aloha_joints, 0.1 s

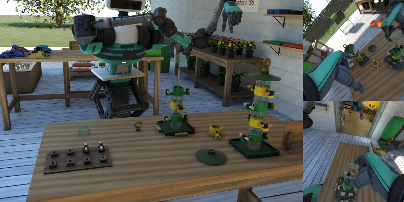R joints 110 25 -90 75 128 -64 -3, 519 51 366, -37 24 -90, 54 84 0, 33, tips 15 13 124, 15 78 125, 7 45 63, -10 42 56, -22 42 51. L joints 89 41 -24 79 68 -108 -6, 557 301 480, 0 -1 -100, -88 48 -1, 72, tips 15 12 123, 15 -106 124, 6 -43 74, -10 -40 66, -21 -39 60. Torso joints 241. Base. Camera 1486 -736 546, -79 52 -31, 54 84 3
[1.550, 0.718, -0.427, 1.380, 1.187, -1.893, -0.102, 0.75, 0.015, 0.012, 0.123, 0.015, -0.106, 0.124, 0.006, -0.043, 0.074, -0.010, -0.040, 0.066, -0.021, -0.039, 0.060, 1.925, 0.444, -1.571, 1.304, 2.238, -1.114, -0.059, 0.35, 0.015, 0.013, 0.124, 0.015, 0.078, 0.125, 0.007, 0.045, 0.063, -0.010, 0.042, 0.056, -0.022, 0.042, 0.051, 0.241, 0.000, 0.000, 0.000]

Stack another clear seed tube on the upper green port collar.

[1.548, 0.719, -0.426, 1.381, 1.187, -1.893, -0.102, 0.74, 0.015, 0.012, 0.123, 0.016, -0.106, 0.124, 0.006, -0.043, 0.074, -0.010, -0.040, 0.066, -0.021, -0.039, 0.060, 1.859, 0.467, -1.634, 1.359, 2.220, -1.013, -0.100, 0.19, 0.016, 0.029, 0.122, 0.016, 0.063, 0.123, 0.007, 0.045, 0.063, -0.010, 0.042, 0.056, -0.021, 0.041, 0.051, 0.242, 0.000, 0.000, 0.000]
